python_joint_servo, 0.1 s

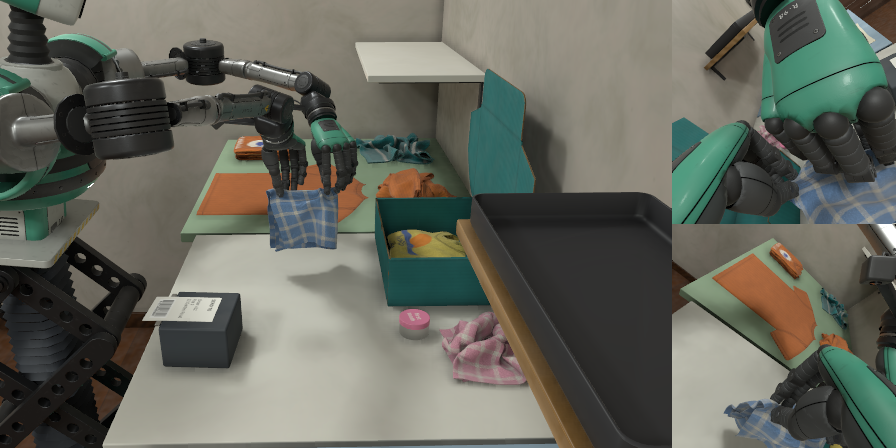R joints 111 32 -105 102 114 -43 -27, 455 47 996, 6 4 -100, 7 100 4, 0, tips 13 37 125, 21 52 126, 4 52 127, -13 49 123, -28 49 109. L joints 99 44 -96 89 123 -44 -42, 553 53 994, 6 -21 -98, -30 93 -22, 0, tips 16 -38 125, 22 -51 126, 1 -51 126, -13 -47 122, -27 -49 109. Torso joints 257. Base. Camera 518 -1116 1418, 4 92 -40, 100 -4 0
right.servo_j([1.936, 0.564, -1.831, 1.778, 1.997, -0.751, -0.469])
right.gripper.move(0.000)
right.move_thumb(0.013, 0.037, 0.125)
right.move_index(0.021, 0.052, 0.126)
right.move_middle(0.004, 0.052, 0.127)
right.move_ring(-0.013, 0.049, 0.123)
right.move_little(-0.028, 0.049, 0.109)
left.servo_j([1.729, 0.777, -1.674, 1.561, 2.139, -0.770, -0.724])
left.gripper.move(0.000)
left.move_thumb(0.016, -0.038, 0.125)
left.move_index(0.022, -0.051, 0.126)
left.move_middle(0.001, -0.051, 0.126)
left.move_ring(-0.013, -0.047, 0.122)
left.move_little(-0.027, -0.049, 0.109)
torso.move(0.257)
base.move(0.000, 0.000, 0.000)

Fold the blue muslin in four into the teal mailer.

right.servo_j([1.937, 0.563, -1.833, 1.781, 1.994, -0.749, -0.465])
right.move_thumb(0.020, 0.079, 0.102)
right.move_index(0.019, 0.029, 0.115)
right.move_middle(0.005, 0.036, 0.118)
right.move_ring(-0.013, 0.047, 0.122)
left.servo_j([1.729, 0.776, -1.674, 1.559, 2.138, -0.771, -0.727])
left.move_thumb(0.020, -0.079, 0.102)
left.move_index(0.018, -0.027, 0.114)
left.move_middle(0.005, -0.039, 0.119)
